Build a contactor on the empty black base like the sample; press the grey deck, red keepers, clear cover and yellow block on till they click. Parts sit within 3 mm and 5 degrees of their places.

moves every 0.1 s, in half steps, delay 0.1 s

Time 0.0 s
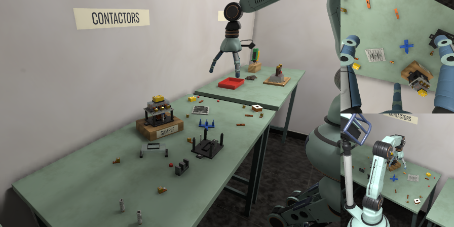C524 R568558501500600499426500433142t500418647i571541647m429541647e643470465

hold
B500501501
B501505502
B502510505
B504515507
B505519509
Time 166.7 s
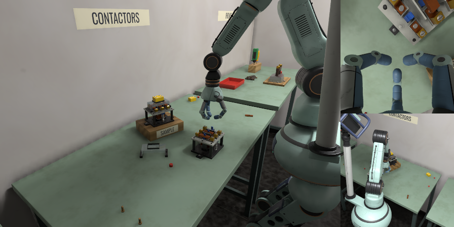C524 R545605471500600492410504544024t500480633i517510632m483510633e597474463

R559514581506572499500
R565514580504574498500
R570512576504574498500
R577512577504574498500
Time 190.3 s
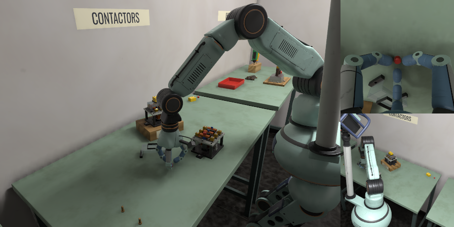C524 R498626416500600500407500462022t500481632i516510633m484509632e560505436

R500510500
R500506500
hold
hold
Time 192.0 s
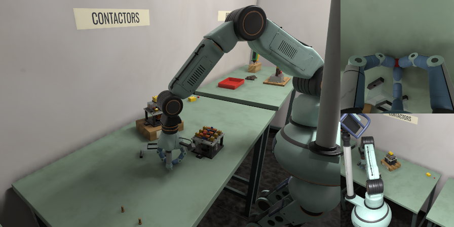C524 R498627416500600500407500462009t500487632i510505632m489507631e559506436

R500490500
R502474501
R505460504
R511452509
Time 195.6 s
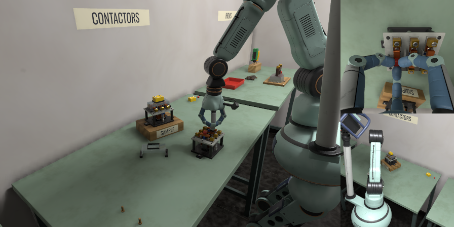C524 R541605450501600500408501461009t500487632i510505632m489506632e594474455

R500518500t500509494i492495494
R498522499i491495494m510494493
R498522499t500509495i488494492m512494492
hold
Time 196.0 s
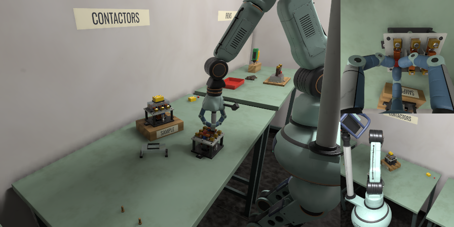C524 R542606450500600500408500461010t500486631i511505630m489506630e593474455

hold
R500514500t500511495i486493492m514493492
R500508500
R500502500t500511494i485493490m515492490
R500498500t500509495i488494492m512494492
R500498500t500503498i496498497m504498497
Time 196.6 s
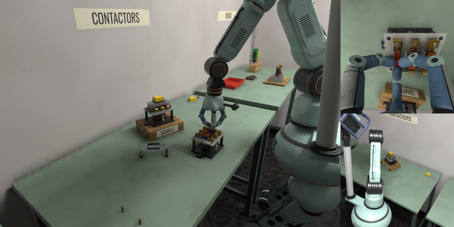C524 R542606450500600500408501461009t500487632i510505631m489506632e594474455

R500498500t500498499i501500499m499500499
Rt500496499i503501499m497501499
Ri503502499m497502499
hold
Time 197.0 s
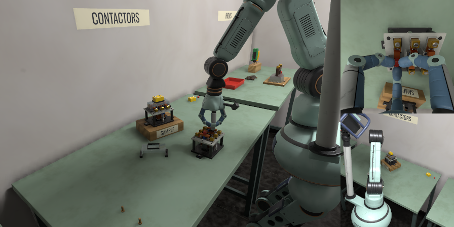C524 R542606450501600500408501461011t500485631i511506631m488506631e594474455

Rt500499501i503502501m498502501
Rt500499501m498501501
Rt500499501i502502502m498501502
hold
Rt500499501i501501501
hold
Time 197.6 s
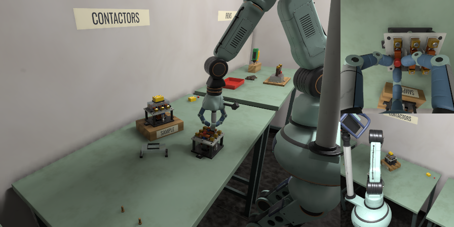C524 R542606450501600500408501461020t500482633i515509632m484509633e594474455

hold
R499486502
R501472506t500499500m499501500
R501468521500504500500
R501474541500508500500
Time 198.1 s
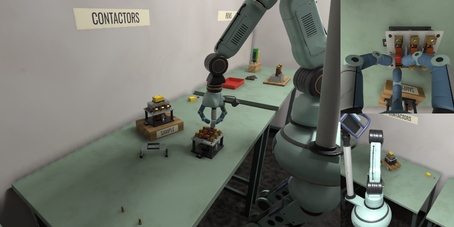C524 R542602451500600500408500462021t500481633i516509632m484509633e597473455

R502488570500512500500
R502500592500518500500
R505508609501524498500
R505512619501528498500
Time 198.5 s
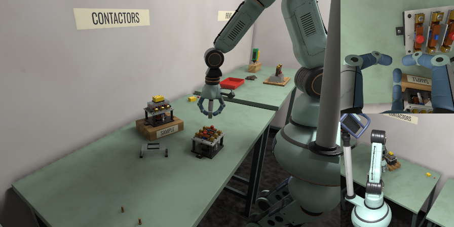C524 R542600467500600500404500472022t500481633i516509632m483510633e600472459

R504514624503530500500
R504516624503532500500
R504516624502536501500
R504514626502538501500
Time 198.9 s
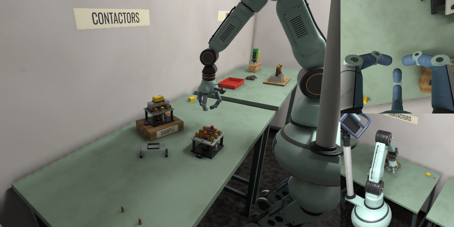C524 R543603494501600499400501495022t500481633i516509632m483510633e596475469

R504514624503538500500
R504516626503538500500
R502516625502538501500
R504514624502538501500
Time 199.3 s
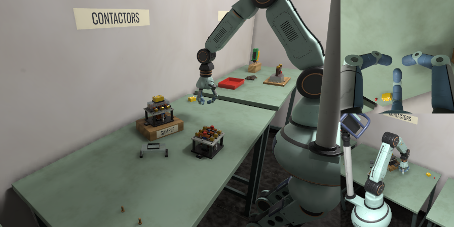C524 R544606521500600499403501524022t500481633i516509632m483510633e593481481

R505514625503540500500
R505516622501540498500
R504516624500538500500
R502514622502536501500
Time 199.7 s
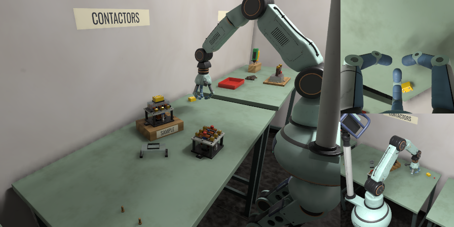C524 R545609548501600499414501551022t500481633i516509632m483510633e590491495

R503514621503534500500
R503514621503534500500
R504516624503532500500
R503516621502528501500
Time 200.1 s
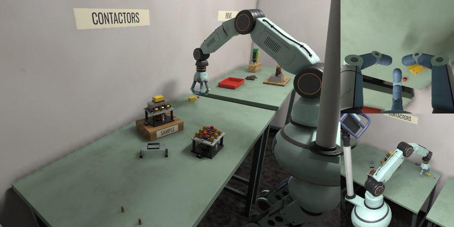C524 R546612575501600499430501572022t500481633i516509632m483510633e589506510

R503518611502524501500
R502520597503522500500
R501526571503516500500
R499532547503510502500
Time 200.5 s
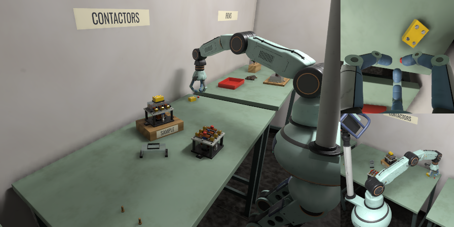C524 R547616598501600499444501583022t500481633i516509632m483510633e589529524

R499532524
R498528509
R499516502
hold
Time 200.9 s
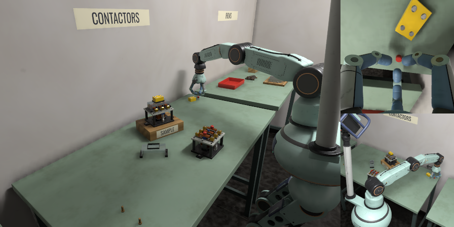C524 R547622602500600500447500585022t500481633i516509632m483510633e589543528

hold
hold
R498508506
R497516510
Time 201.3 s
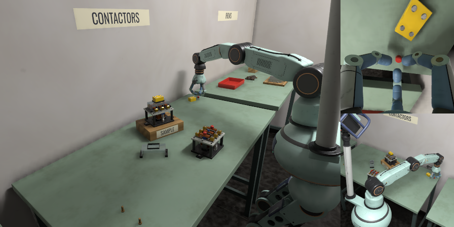C524 R547623602500600500447500584022t500481633i516509632m483510633e589543528

R500520507
R500516503
R500512500
R500512500
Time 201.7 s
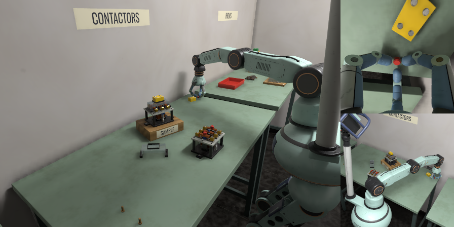C524 R546626604500600500446500584022t500481633i516509632m483510633e589549529

hold
hold
Rt500506500i496498500m504497500
hold
